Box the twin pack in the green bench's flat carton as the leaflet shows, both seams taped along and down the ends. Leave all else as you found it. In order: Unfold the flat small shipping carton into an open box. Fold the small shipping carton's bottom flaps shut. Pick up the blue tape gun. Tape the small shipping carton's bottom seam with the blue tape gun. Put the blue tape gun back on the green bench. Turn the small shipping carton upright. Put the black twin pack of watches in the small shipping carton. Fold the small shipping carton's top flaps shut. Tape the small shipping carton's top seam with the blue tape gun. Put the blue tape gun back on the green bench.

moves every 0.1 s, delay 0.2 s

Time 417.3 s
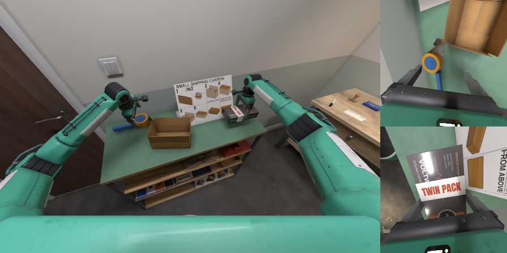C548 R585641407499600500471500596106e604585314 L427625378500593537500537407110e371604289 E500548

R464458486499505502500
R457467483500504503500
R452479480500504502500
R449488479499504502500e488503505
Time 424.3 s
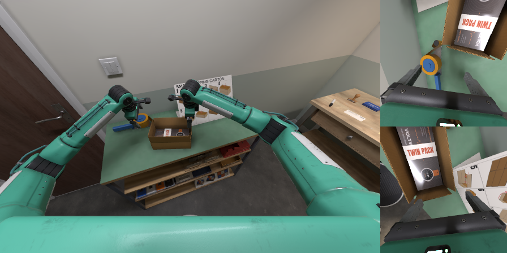C548 R502628376498597526500474597110e585592319 L430630378500593537500537407110e373606289 E500548

R504521501504500499500
R499513499
hold
hold
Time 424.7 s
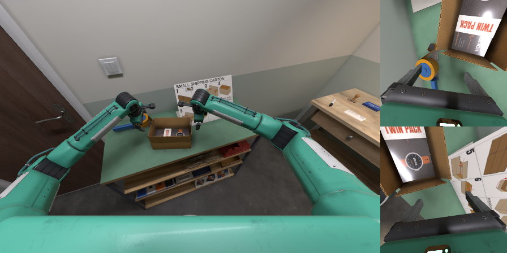C548 R510637379500593537500463593110e593596315 L433637378500593537500537407110e375609288 E500548

hold
hold
hold
L501498499
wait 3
R498517499 L506509498500499500500
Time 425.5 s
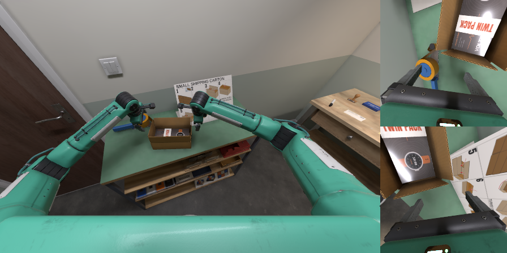C548 R510637379500593537500463593110e593596315 L433637378500593537500537407110e375609288 E500548

R495534500500499501500 L511518497
R492536500 L513519497
R490524499 L513512499
R491512498 L514505499
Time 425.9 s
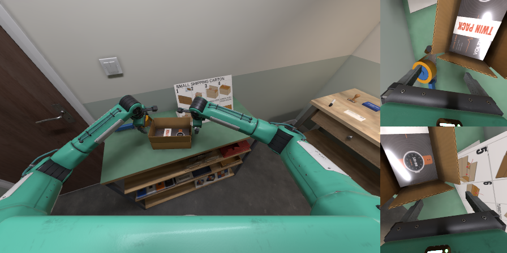C548 R509647379499593537499463593110e592600314 L436642378500593537501537407110e376611288 E500548

R493504498 L514501499
L515501499
L515502499
L513505499
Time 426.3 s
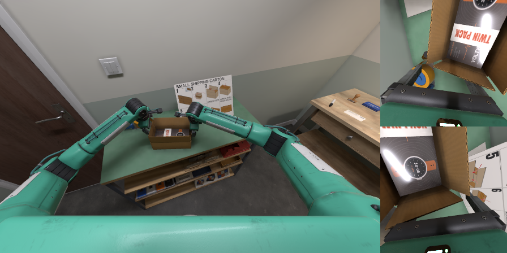C548 R505652379499593537499463593110e588603313 L441645378500593537501537407109e380613289 E500548

R500498499 L512508499
R501496499 L510511499501499499500
R503492499 L507512499
R503480499 L504510499
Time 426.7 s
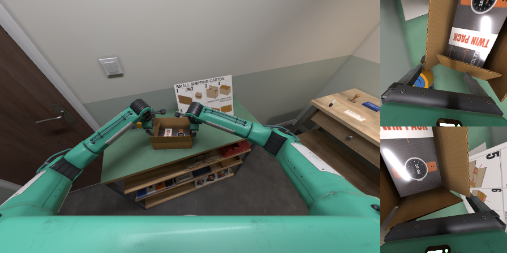C548 R505651379499593537498463593110e588603313 L446647378499593537500537407109e383614291 E500548

R502472499 L502507499
R493480499500500500500 L502505499
R484494499
R482506499
